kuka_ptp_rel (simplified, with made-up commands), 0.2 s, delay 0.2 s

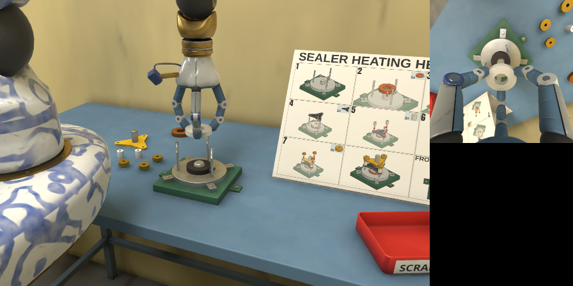R joints 63 29 44 128 -34 36 -13, 380 -148 131, -1 0 -100, 94 34 0, 48, tips 0 -32 147, 28 16 146, -28 16 147. Torso joints 584. Base. Camera -280 -458 404, 85 35 -39, 38 -92 0

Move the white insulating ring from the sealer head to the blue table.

PTP_REL {A1 -8.56, A2 4.65, A3 -2.69, A4 -5.55, A5 -1.79, A6 1.26, A7 5.72}
GRIP(33.6)
SET_index({index_x 1.5, index_y 0.0, index_z 1.1})
